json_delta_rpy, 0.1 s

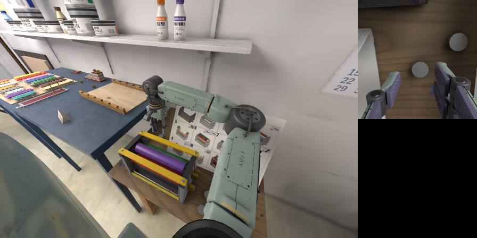R 567 379 902, -1 -1 -100, -5 100 -1, 44. Base. Head 32 39. Camera 229 45 1355, 65 41 -64, 53 -85 0

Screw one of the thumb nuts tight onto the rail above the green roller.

{"arm": {"position": {"x": 1.6, "y": 0.9, "z": -3.4}, "rotation": {"roll": 0.0, "pitch": 0.0, "yaw": 0.7}}}
